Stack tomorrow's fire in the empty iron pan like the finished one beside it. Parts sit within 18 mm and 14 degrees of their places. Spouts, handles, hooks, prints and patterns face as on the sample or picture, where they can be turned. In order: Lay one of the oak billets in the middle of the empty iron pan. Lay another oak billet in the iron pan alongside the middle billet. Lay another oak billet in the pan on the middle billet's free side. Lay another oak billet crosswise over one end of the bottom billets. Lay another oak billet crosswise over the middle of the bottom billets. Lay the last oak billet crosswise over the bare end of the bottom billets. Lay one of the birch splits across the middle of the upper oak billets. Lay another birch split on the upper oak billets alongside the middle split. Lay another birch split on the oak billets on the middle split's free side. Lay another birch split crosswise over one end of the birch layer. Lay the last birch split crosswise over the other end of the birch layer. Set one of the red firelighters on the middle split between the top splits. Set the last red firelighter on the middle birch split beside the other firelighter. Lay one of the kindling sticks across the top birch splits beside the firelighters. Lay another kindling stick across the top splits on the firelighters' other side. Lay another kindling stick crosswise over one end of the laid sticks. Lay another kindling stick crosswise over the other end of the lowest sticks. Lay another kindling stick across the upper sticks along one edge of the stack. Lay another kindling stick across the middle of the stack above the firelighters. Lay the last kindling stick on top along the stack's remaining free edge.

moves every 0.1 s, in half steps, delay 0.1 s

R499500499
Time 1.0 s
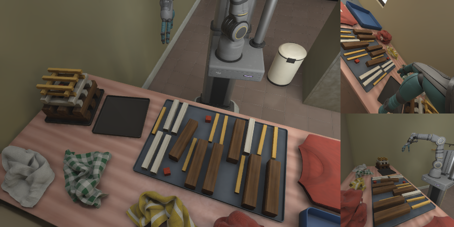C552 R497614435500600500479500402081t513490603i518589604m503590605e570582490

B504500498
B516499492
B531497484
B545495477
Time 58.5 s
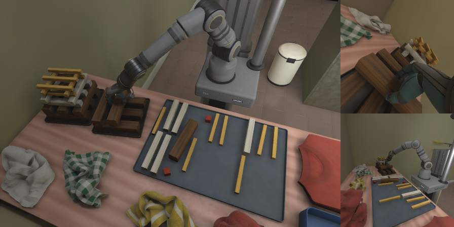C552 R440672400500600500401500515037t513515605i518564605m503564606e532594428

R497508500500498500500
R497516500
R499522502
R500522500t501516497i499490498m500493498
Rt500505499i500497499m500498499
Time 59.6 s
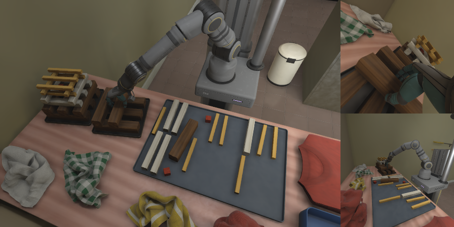C552 R440676400500600500401500514042t513512605i518566605m503567606e531595427

hold
R500492500
R500478500
R508456496
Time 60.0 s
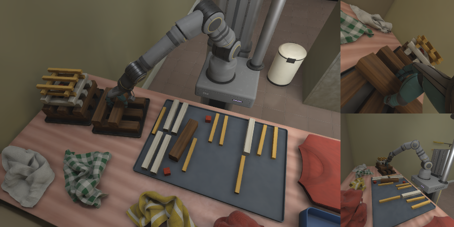C552 R440676400500600500401500514050t513508605i518570605m503570605e531595427

R524432485500504500500
R553430470500508500500t500499500i500502500m500502500
R584448453500514500500
R610476441501516498500i500501500m500501500
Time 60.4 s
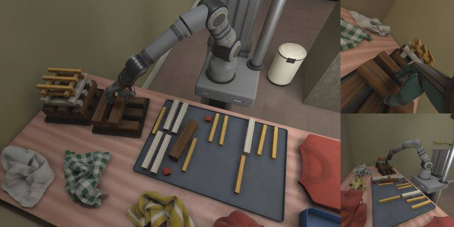C552 R443667398500600500401500516050t513508605i518571605m503571605e535592429

R624498433501518498500t500499500e553482503
R626512430500520500500
R625518432500520500500
R625520432500520500500
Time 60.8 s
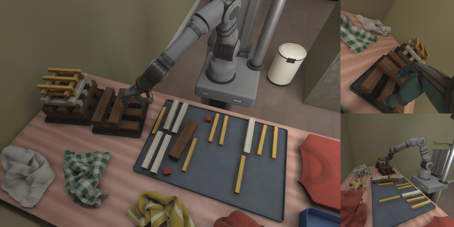C552 R463665388500600500403500526052t513507605i518572605m503572605e545588430

R627522433501520498500
R628524431501520498500
R625524432501520498500
R621526434500518500500
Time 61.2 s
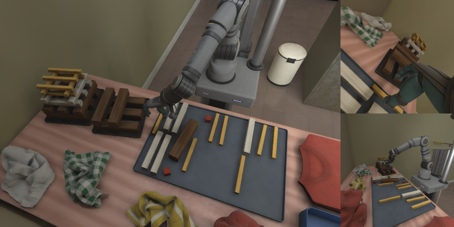C552 R484668376500600500407500538053t513507605i518572605m503572605e551588427

R613528438500518500500
R594530449500514500500
R567530465501510498500
R539524479500506497500
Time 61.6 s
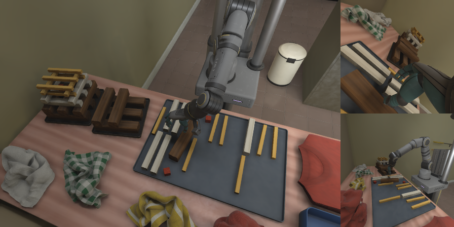C552 R504673365499600500412499547053t513507605i518572605m503572605e556591420

R517514491
hold
R500502500500500500500
hold
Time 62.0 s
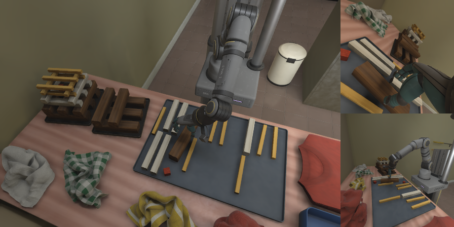C552 R509676363500600500413500549053t513507605i518572605m503572605e557593417

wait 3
R497500500
R496500502
hold
hold
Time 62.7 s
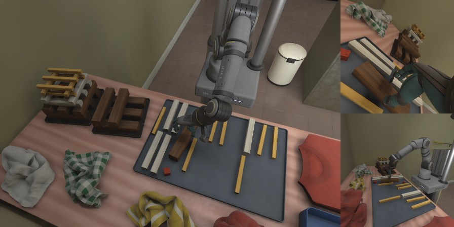C552 R509676363500600500413500549053t513507605i518572605m503572605e557593417

hold
hold
R498510499
R500522500
R500540500
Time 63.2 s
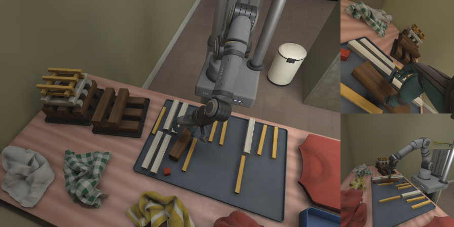C552 R509677363500600500413500549053t513507605i518572605m503572605e557593417

R500550500
R498546499
R498534499t500502500i500497500m500497500
R499520502t500508500i500492500m500491500
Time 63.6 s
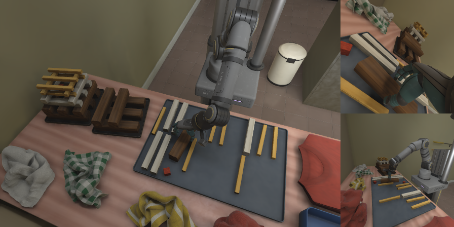C552 R509684363500600500413500549053t513507605i518572605m503572605e557595414

R499510502t500503500i500498500m500499500
Rt501516498i500490499m500495499
Rt500502500i500496500m500496500
Rt500499500i500498500m500495500
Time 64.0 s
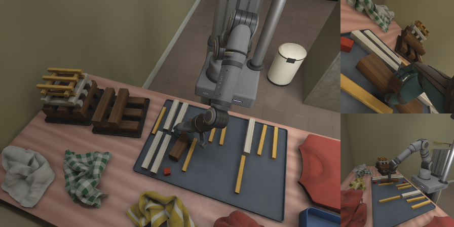C552 R509687363500600500413500549041t513513605i518566605m503567605e557596413

Rt500508499i500494500m500498500
Rt502525494i499486497m500495498
Rt503538487i499478494m500490497
Rt504538485i499476492m500488496
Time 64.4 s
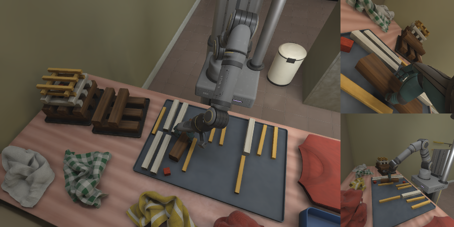C552 R509687363500600500413500549038t513514604i518564605m503565605e557596413

Ri500475492m501487496
R498494499t503534488i500477493m501488497
R500482500t503530490i499479494m501489497
R495460504t502525493i499483496m500491498
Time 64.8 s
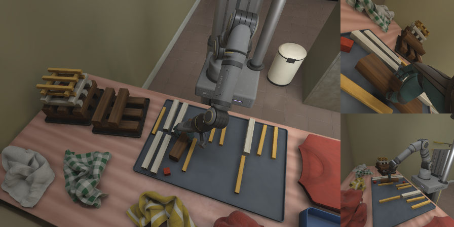C552 R509686363500600500413500549036t513516604i519564605m504565605e557596413

R486432509500498500500t502520495i499486497m500493498
R462420524500494500500t502516497i500489498m500494499
R432422543500486500500t502514497i499491498m500495499
R406440564500480500500t501513498i499492499m500496499
